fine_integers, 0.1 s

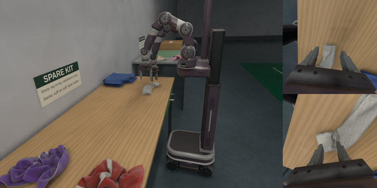R 379 -53 871, -3 -3 -100, 68 73 -5, 42. L 386 200 961, 0 -1 -100, 99 13 0, 70. Base. Camera -14 1561 1401, 29 -88 -38, -95 -29 -5
37903,-5337,87110,-11458,-29050,656,4239,38561,20038,96068,20702,23545,-22,7019,0,0,0

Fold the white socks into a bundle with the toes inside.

36529,-6823,87324,-11550,-29259,229,4739,38564,20031,96073,20703,23546,-2,7019,0,2,0
